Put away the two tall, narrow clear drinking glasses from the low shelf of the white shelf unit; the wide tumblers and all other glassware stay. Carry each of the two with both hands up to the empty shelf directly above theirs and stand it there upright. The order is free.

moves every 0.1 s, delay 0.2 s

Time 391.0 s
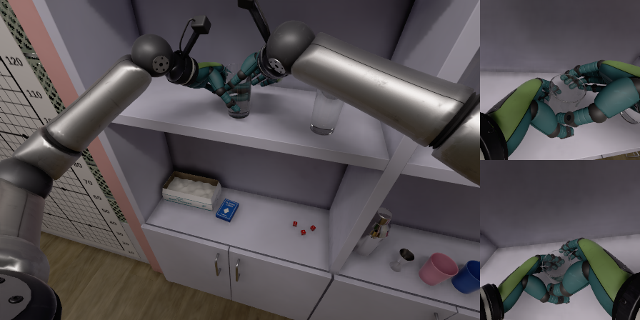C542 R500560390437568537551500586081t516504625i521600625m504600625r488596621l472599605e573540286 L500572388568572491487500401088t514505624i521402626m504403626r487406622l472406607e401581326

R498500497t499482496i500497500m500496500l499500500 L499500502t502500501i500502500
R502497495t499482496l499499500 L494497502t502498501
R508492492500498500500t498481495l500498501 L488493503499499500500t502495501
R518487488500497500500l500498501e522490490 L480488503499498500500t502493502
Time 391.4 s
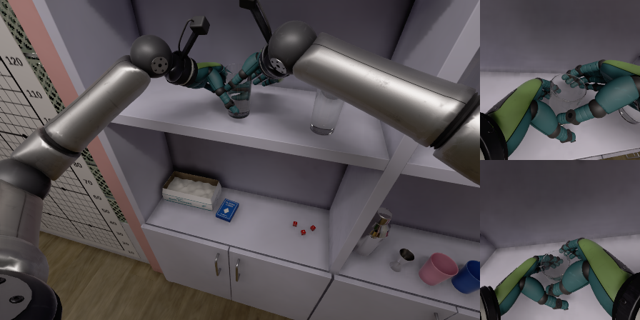C542 R501560389437568537551500586083t516499625i521596626m504597625r488597621l472599605e574540285 L499572388569572492488501401091t515510623i521404625m504404625r487404622l472404606e400580326

R529483486500498500500t500505501e529481485 L474484501499498501500t500496501
R535480483500498500500t501512503e533481481 L470480501500498501500
R534476481500497500500t501512503e533486480 L468480501500498500500t499499500
R521468479e523485483 L468485502
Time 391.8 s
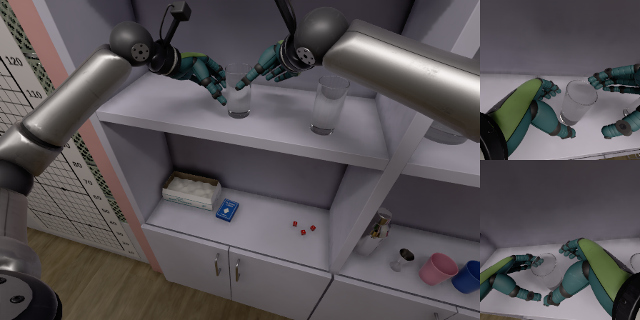C542 R511553383436568535548500588090t515491623i521596626m504596625r488597621l472597606e586534279 L489565389569572494491500400084t516503625i521404625m504404625r487404622l472404606e394575323

R504462478e511480488 L470490503500499500500
R494465481e502480492 L476494503
R492472485500499500500t500501500e499484495 L483497502
R493480490 L489499501
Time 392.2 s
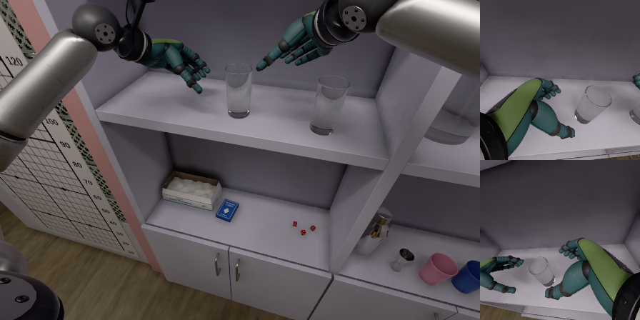C542 R516538374435568534546500589084t515497624i521596626m504596625r488597621l472597606e592526273 L476560390569572495492500400084t515503625i521404625m504404625r487404622l472404606e387569317

R495487493 L492499501
L496500501
R500499499
hold
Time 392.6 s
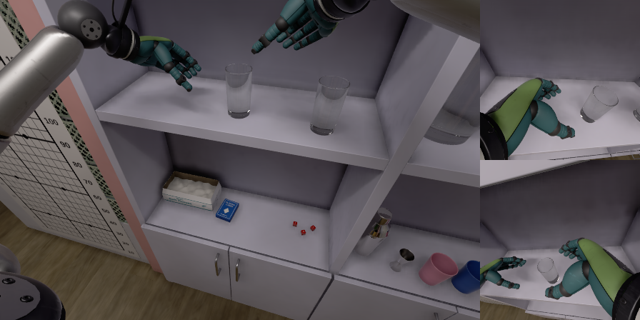C542 R513532370435568534546500589083t515498624i521596626m504596625r488597621l472597606e591523272 L473560391569572495493500400084t515503625i521404625m504404625r487404622l472404606e385567315

hold
hold
hold
hold
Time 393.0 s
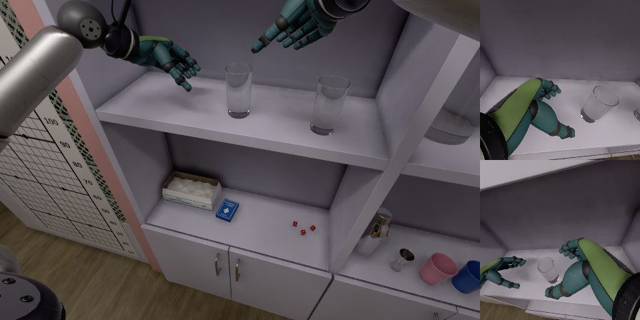C542 R513532370435568534546500589083t515498624i521596626m504596625r488597621l472597606e591523272 L473560391569572495493500400084t515503625i521404625m504404625r487404622l472404606e384567315

hold
hold
hold
hold
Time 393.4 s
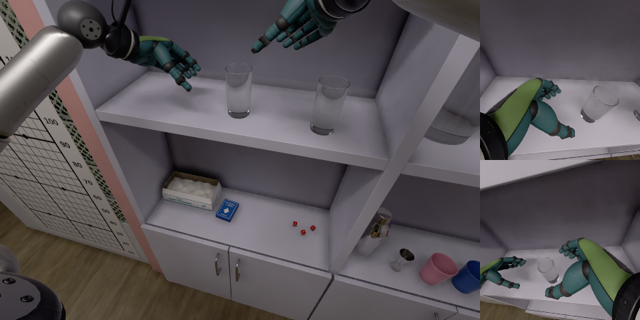C542 R513532370435568534546500589083t515498624i521596626m504596625r488597621l472597606e591523272 L473560391569572495493500400084t515503625i521404625m504404625r487404622l472404606e384567315

done
